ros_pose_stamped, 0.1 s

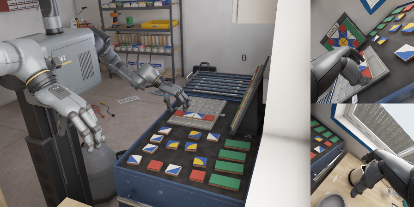R 417 -332 272, 0 0 -100, 100 0 0, 96, tips 17 -13 122, 29 106 123, 6 107 125, -18 107 121. L 408 290 52, 25 6 -97, -97 1 -25, 54, tips 16 -12 124, 27 -82 125, 6 -82 125, -13 -40 66. Base. Camera 844 -728 597, -43 80 -42, 89 45 -7
right_pose: {position: {x: 0.4171, y: -0.3322, z: 0.2718}, orientation: {x: -0.706, y: -0.708, z: 0.002, w: 0.001}}
right_gripper: {position: 0.0960}
right_thumb: {thumb_x: 0.0169, thumb_y: -0.0127, thumb_z: 0.1219}
right_index: {index_x: 0.0291, index_y: 0.1060, index_z: 0.1235}
right_middle: {middle_x: 0.0056, middle_y: 0.1070, middle_z: 0.1246}
right_ring: {ring_x: -0.0180, ring_y: 0.1068, ring_z: 0.1211}
left_pose: {position: {x: 0.4083, y: 0.2903, z: 0.0516}, orientation: {x: -0.700, y: 0.702, z: -0.066, w: 0.111}}
left_gripper: {position: 0.0538}
left_thumb: {thumb_x: 0.0162, thumb_y: -0.0115, thumb_z: 0.1236}
left_index: {index_x: 0.0267, index_y: -0.0817, index_z: 0.1248}
left_middle: {middle_x: 0.0056, middle_y: -0.0820, middle_z: 0.1248}
left_ring: {ring_x: -0.0131, ring_y: -0.0400, ring_z: 0.0662}
base: {forward: 0.0000, left: 0.0000, turn_left: 0.000}

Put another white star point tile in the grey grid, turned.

right_pose: {position: {x: 0.4180, y: -0.3322, z: 0.2716}, orientation: {x: -0.706, y: -0.708, z: 0.002, w: 0.001}}
right_thumb: {thumb_x: 0.0168, thumb_y: -0.0127, thumb_z: 0.1219}
left_pose: {position: {x: 0.4261, y: 0.2508, z: 0.0584}, orientation: {x: -0.696, y: 0.710, z: -0.059, w: 0.095}}
left_gripper: {position: 0.0541}
left_thumb: {thumb_x: 0.0163, thumb_y: -0.0113, thumb_z: 0.1236}
left_index: {index_x: 0.0263, index_y: -0.0820, index_z: 0.1248}
left_middle: {middle_x: 0.0056, middle_y: -0.0821, middle_z: 0.1248}
left_ring: {ring_x: -0.0133, ring_y: -0.0400, ring_z: 0.0661}
